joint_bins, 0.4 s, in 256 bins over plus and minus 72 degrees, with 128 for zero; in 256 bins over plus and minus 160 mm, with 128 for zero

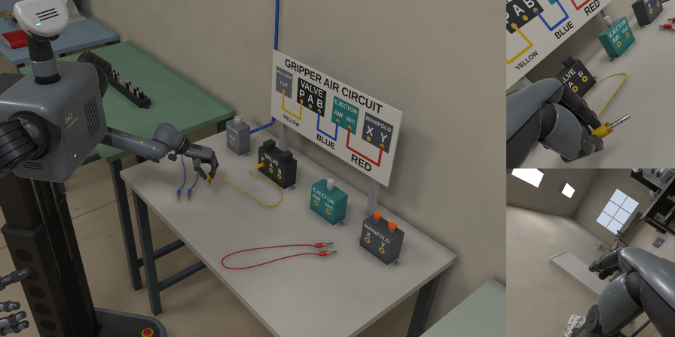R joints -54 11 43 119 -18 38 154, 251 -544 1264, 87 45 17, 43 -89 14, 96, tips 17 -13 122, 29 106 124, 6 107 125, -18 107 121. L joints -39 19 -12 127 -21 -46 51, 381 330 948, 20 2 -98, -89 -42 -19, 7, tips 16 -31 124, 24 -56 126, 6 -53 125, -14 -43 56. Torso joints 825. Base. Camera 836 -1139 2059, -16 80 -58, 98 20 1

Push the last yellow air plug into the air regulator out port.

128 128 128 128 128 128 128 255 128 128 128 128 128 128 128 128 128 128 128 128 132 118 139 127 128 103 157 2 128 128 128 128 128 128 128 128 128 128 128 128 129 128 128 128
